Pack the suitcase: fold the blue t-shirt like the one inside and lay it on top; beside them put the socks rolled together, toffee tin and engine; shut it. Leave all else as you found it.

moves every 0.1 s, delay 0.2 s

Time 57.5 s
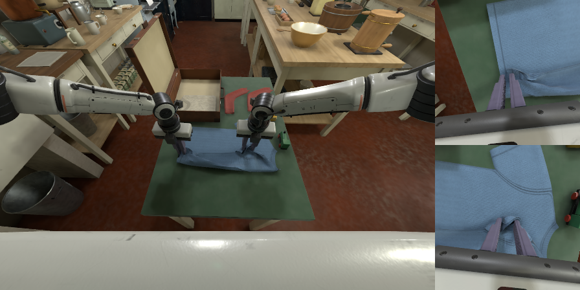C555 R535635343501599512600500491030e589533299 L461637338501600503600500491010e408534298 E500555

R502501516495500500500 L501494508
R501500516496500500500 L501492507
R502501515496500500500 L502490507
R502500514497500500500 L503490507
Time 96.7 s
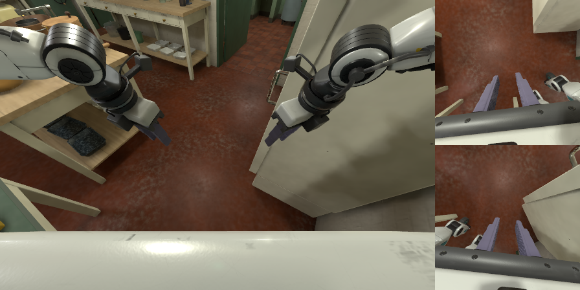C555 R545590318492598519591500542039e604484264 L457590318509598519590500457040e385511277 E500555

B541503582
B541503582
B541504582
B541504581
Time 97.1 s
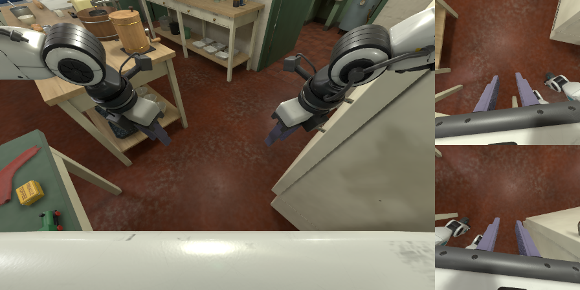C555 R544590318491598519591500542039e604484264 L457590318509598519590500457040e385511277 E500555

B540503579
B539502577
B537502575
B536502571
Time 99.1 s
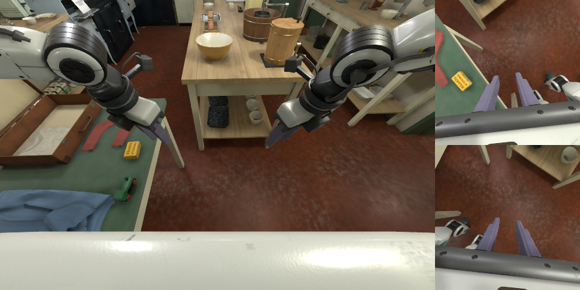C554 R545590318491598520591500542039e603484270 L457590319509598519590500457040e383511277 E500555

B556500500
B554500500
B547500500
B536500500
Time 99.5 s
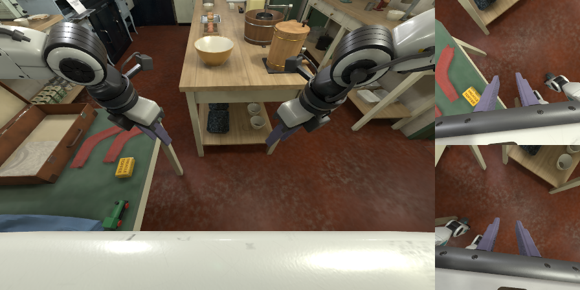C555 R545590318491598519591500542039e603484266 L457590318509598518590500457040e383511273 E500555

B522500500
B508500501
B500500505
B498500511
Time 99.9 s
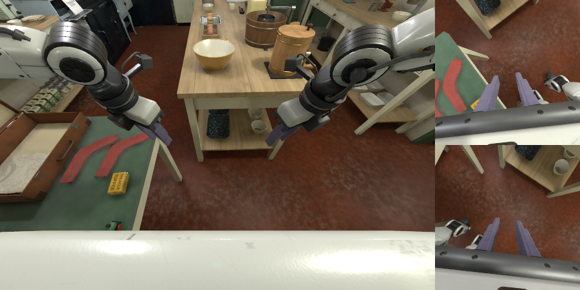C555 R545590318491598519591500542039e603484269 L457590318509598518590500457040e384511276 E500555

B500500518
B502500524
R499500501 B504500531
B504500537
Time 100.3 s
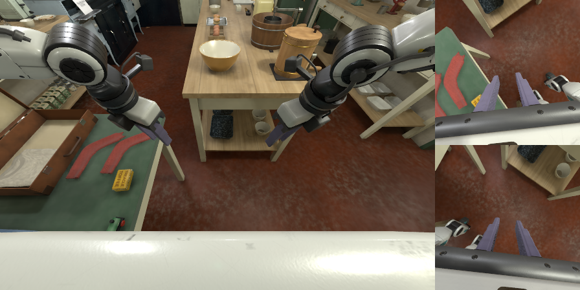C555 R545590318491598519591500542039e604484268 L457590318509598518590500457040e384511277 E500555

L499500500 B504500543
B504500549
B505500554
B505501559
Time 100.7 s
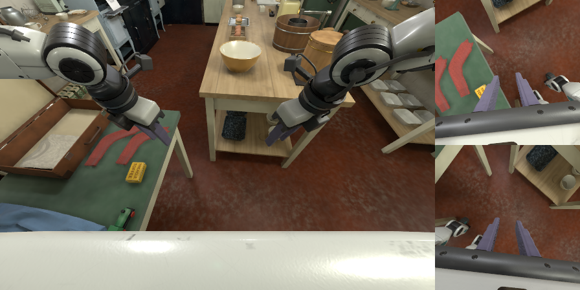C555 R545590318491598519591500542039e603484269 L457590319509598519590500457040e383511276 E500555

B506501564
R499500500 L499500499 B506500568
B506500572
B506501575
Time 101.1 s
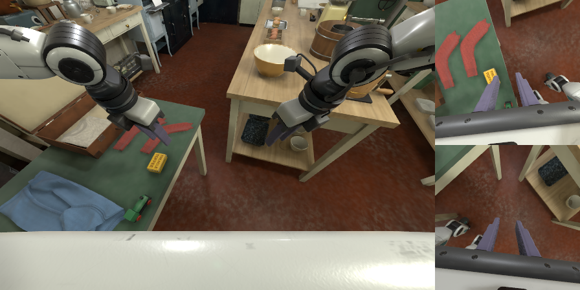C555 R545590318492598519591500542039e604484266 L457590318509598518590500457040e385511278 E500555

B506501577
B506500579
R500500500 B507500581
B507500583
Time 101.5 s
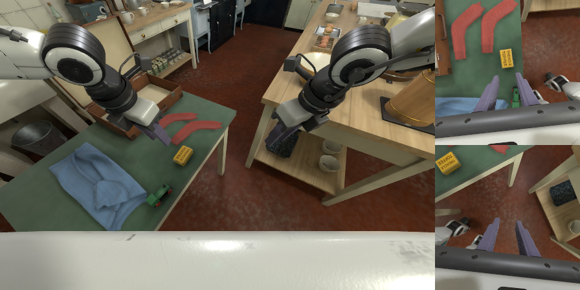C555 R545590318492598519591500542039e603484269 L457590318509598519590500457040e383511275 E500555

B507501583
B507501583
B507501582
R500500500 B507500581
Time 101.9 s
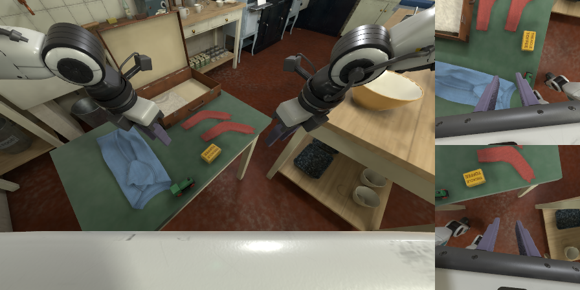C555 R545590318492598519591500542039e603484270 L457590318509598519590500457040e383511275 E500555

B506500579
B506500577
B506501574
B506501571
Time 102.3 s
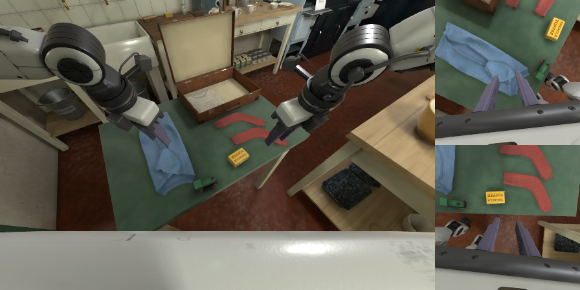C555 R544590318492598519591500542039e603484270 L457590318509598519590500457040e383511275 E500555

B506500567
B505500563
B505500558
B505500553
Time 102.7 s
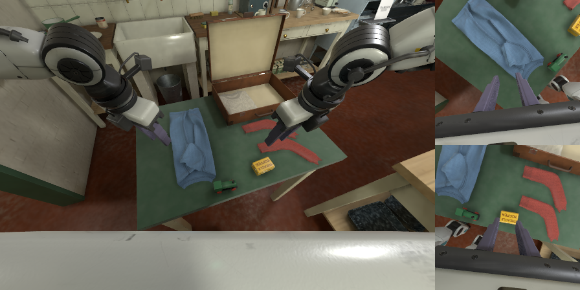C555 R544590318492598519591500542039e603484270 L457590318509598519590500457040e383511275 E500555

B504500548
R501500500 L501500501 B503501543
B503500536
B503500530
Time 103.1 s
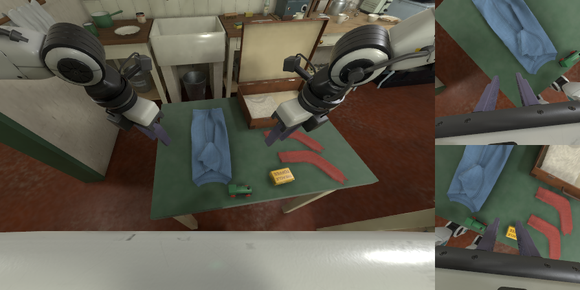C555 R545590318492598519591500542039e603484270 L457590318509598518590500457040e383511275 E500555

B502500523
R501500500 B501500517
R501500499 L501500500 B501500510
hold
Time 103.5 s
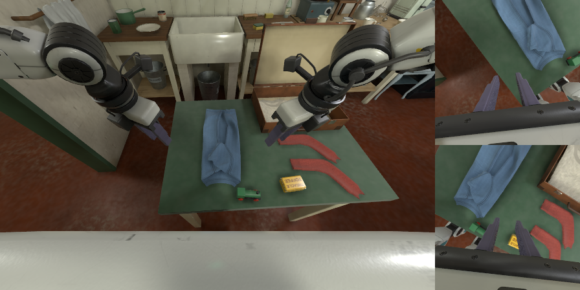C555 R545590318492598519591500542039e603484269 L457590318509598518590500457040e383511276 E500555

hold
hold
hold
hold
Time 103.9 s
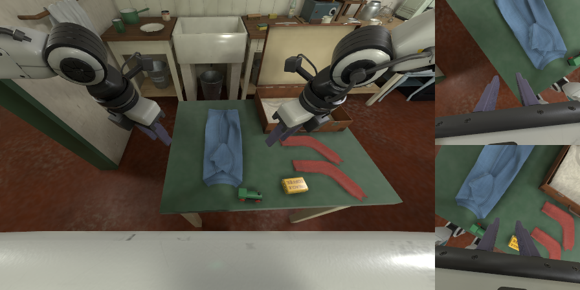C555 R545590318491598519591500542039e603484269 L457590319509598518590500457040e384511276 E500555

R499500500500501501500
R496500499499503502500
R491500497497505504500
R486500496496507507500e499501502
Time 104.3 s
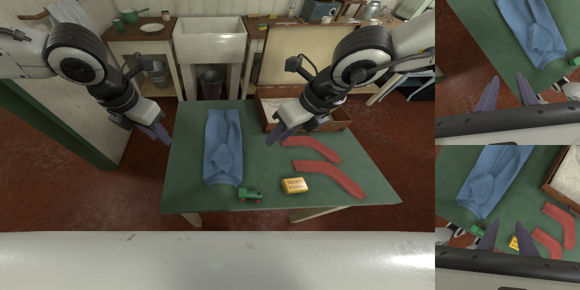C555 R544590317490598518592502539039e603484269 L457590319509598518590500457040e383511276 E500555

R483499496495510510500e499500501
R479498495494513512500e500501501
R474496495493516513500e500503503
R470493497492519515500e500503503
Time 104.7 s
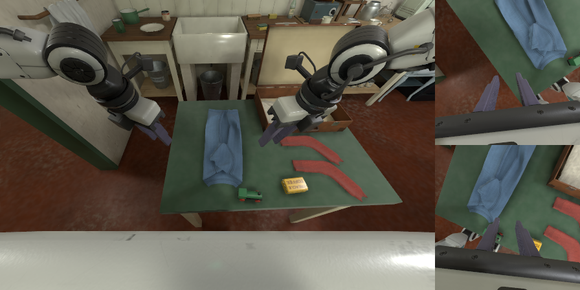C555 R537590316479597513595517525039e603485270 L457590319509598519590500457040e384511276 E500555

R467491499490522517500e501504503
R465488502488524519500e501505504
R464484505487526520500e501505504
R463480510485529521500e501505504
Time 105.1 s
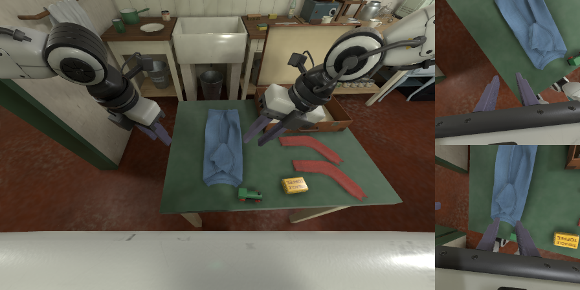C555 R522586315459591509590542489039e603486272 L457590319509598518590500457040e384511276 E500555

R464477515483531523500e501505505
R466475521482533524500
R470473527481535524500
R476472532479537524500e501506504
